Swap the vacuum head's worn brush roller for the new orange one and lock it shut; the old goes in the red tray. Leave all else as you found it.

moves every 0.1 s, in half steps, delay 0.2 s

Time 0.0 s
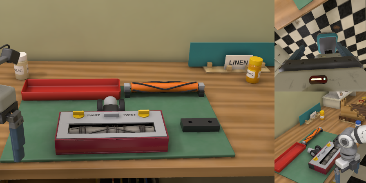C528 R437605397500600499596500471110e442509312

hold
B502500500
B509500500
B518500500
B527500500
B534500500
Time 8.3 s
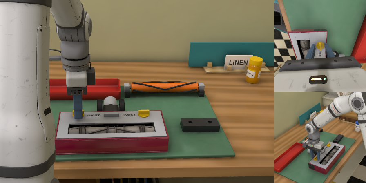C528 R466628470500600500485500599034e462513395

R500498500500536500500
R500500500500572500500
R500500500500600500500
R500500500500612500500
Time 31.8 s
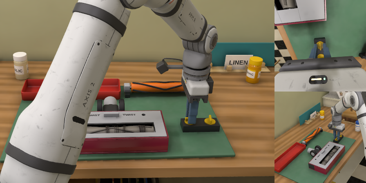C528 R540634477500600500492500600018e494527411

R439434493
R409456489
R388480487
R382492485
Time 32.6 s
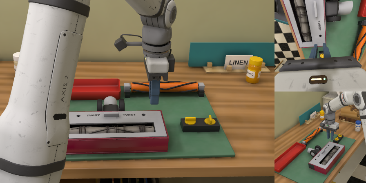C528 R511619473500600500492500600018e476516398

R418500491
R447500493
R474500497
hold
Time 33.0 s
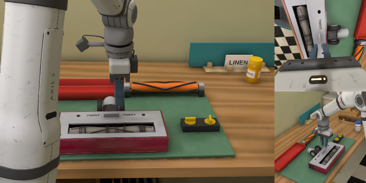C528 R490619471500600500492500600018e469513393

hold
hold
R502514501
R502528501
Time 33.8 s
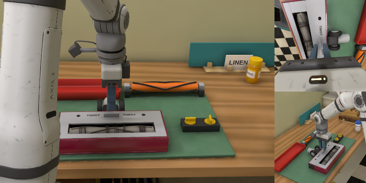C528 R487625470500600500491500600018e469514396

hold
hold
hold
R500500500500500500482
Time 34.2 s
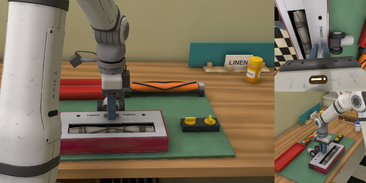C528 R487629470500600500491500600018e469514397

hold
hold
hold
hold
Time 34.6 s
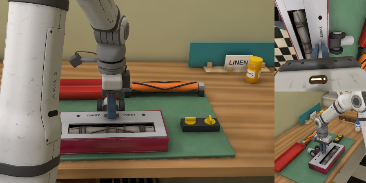C528 R487629470500600500491500600008e469514397

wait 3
R500484500
R502468501
R508450506
R517444514
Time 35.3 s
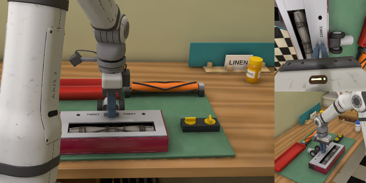C528 R487627470500600500491500600007e469514397

R540456537
R564474558
R581492575
R587498577
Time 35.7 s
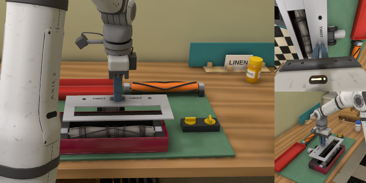C528 R495618477500600500491500600007e471515398

R587498577
R589498578
R589500581501502498500
R586502578
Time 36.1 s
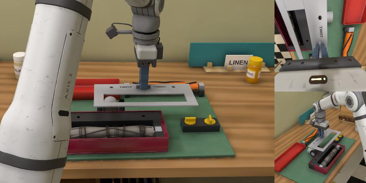C528 R510617491499600500491500600007e478520409

R578508569
R566516558
R541526538
R518530516
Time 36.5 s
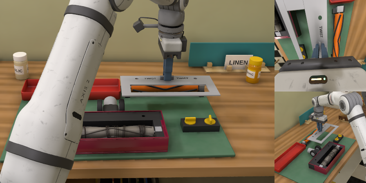C528 R526618506500600500492500600007e488532423

R503520502
hold
hold
hold
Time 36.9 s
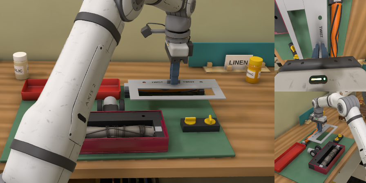C528 R530623509500600500492500600007e491538428

R500512500
R500528500
R500550500
R500562500
R500560500
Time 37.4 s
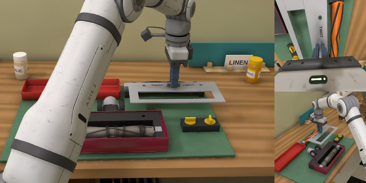C528 R530627509500600500492500600007e492538429

R500548500
R500530500
R500518500500500500513
R500508500
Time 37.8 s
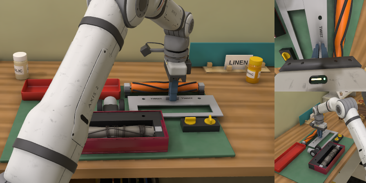C528 R530639509500600500492500600007e493542432

hold
hold
hold
hold
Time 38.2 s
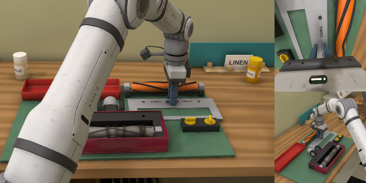C528 R530640509500600500492500600020e493543432

R500484500
R500466497
R495438491
R486422479500500500526
R470426458
R453444434
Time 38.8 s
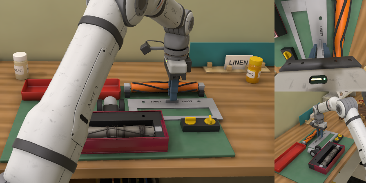C528 R530634509500600500492500600020e492540430

R440470414
R433488404
R430502401
R429504403
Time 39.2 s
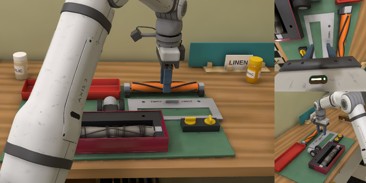C528 R522622497500600501492499600046e486528418

R430504401
R432502403
R432502405
R439502413
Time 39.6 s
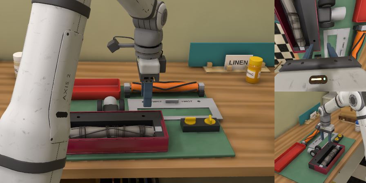C528 R508623477500600501492499600046e476517402

R454502433
R470500458499498502500
R485500480
hold
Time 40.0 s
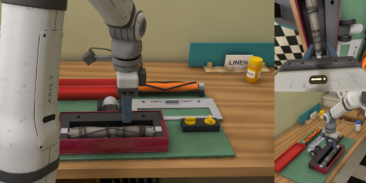C528 R496623460501600501492499600046e469511387

hold
hold
hold
R502512501
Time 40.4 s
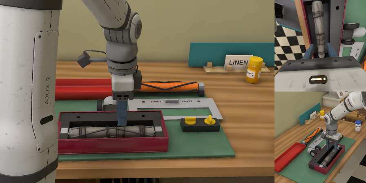C528 R494623457500600500491500600046e468511385

R502524501500502500500
R502536501
R499538502
R500538500
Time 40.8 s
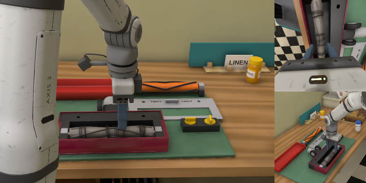C528 R494626458500600500492500600046e469511386

R500534500
R500526500
R500516500
hold
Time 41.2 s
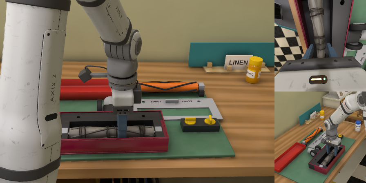C528 R494633458500600500492500600046e470512391

hold
hold
R500500500500500500460
R500500500500500500460
R500500500500500500460
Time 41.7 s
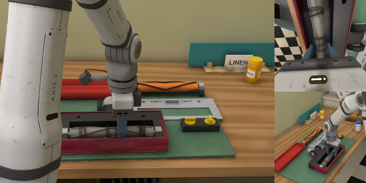C528 R494635458500600500492500600046e471513393

R498500499500500500460
R500500500500500500490
R500500500500500500490
R500500500500500500490
hold
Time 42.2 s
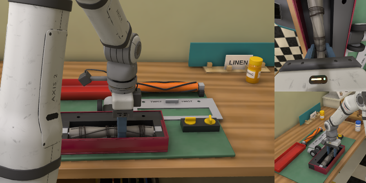C528 R494635458500600500492500600037e471513393

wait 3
R500488500
R500474500
R500458500
R499450502
R497440510
R489440524
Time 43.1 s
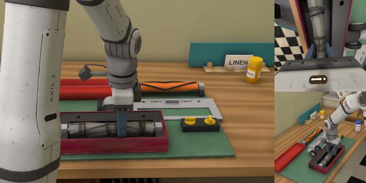C528 R494631458500600500492500600037e470512390

R476456555
R464478584
R458496602
R455500605
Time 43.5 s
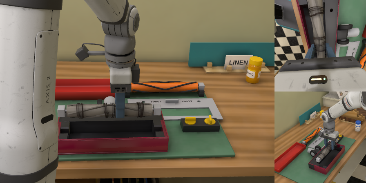C528 R492619463500600500492500600037e468511387

R454502604
R454502606
R455504605
R455502605
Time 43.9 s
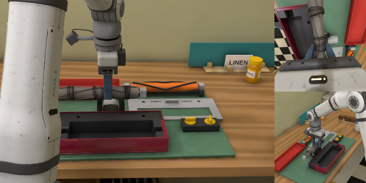C528 R482619486500600500492501600037e467518406

R457502599
R461502591
R469502568
R481500543
